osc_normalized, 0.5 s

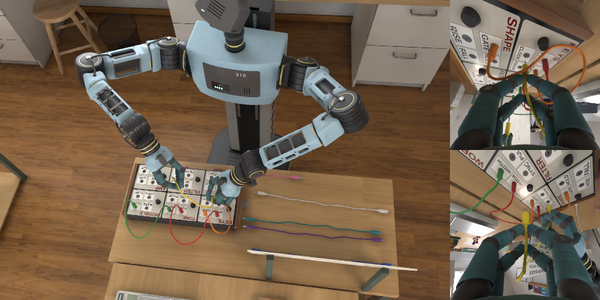R 515 -76 211, 36 56 -74, -84 54 0, 1, tips 19 -7 132, 19 10 132, -19 6 130, -19 -6 130. L 495 30 117, 27 -55 -79, 89 46 -1, 2, tips 18 10 131, 19 -8 131, -19 -8 131, -19 4 131. Base. Camera 965 296 1383, -45 -19 -87, -26 96 -8

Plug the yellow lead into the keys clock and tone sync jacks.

[0.002, 0.002, 0.002, 0.000, 0.000, 0.000, 1.00, 0.000, 0.000, 0.000, 0.000, 0.000, 0.000, 0.000, 0.000, 0.000, 0.000, 0.000, 0.000, 0.000, 0.010, -0.004, 0.000, 0.000, 0.000, 1.00, 0.000, 0.000, 0.000, 0.000, 0.000, 0.000, 0.000, 0.000, 0.000, 0.000, 0.000, 0.000, 0.000, 0.000, 0.000]
